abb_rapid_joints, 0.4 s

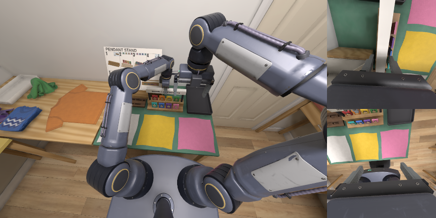R joints -30 14 9 86 -18 93 40, 370 -75 421, 0 0 -100, 0 -100 0, 110. L joints -15 63 7 51 -26 75 -62, 619 39 176, 0 0 -100, -100 0 0, 44. Torso joints 556. Base. Head 5 55. Camera 45 6 759, 57 5 -82, 9 -100 0
T_ROB_R: MoveAbsJ [-30.4,13.7,8.7,86.3,-17.5,93.0,40.2], vmax, fine, tool0;
T_ROB_R: g_MoveTo 110.0;
T_ROB_L: MoveAbsJ [-15.4,62.7,7.2,50.7,-26.2,75.4,-62.2], vmax, fine, tool0;
T_ROB_L: g_MoveTo 43.6;
Set_torso [555.7];
Set_base [0.0,0.0,0.0];
Set_head [5.1,55.0];

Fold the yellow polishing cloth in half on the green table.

T_ROB_R: MoveAbsJ [-29.7,13.8,8.9,88.3,-17.6,90.9,36.8], vmax, fine, tool0;
T_ROB_R: g_MoveTo 106.0;
T_ROB_L: MoveAbsJ [-15.9,61.9,7.3,49.5,-25.9,77.5,-62.5], vmax, fine, tool0;
Set_base [-0.1,0.0,0.0];
Set_head [5.1,54.9];
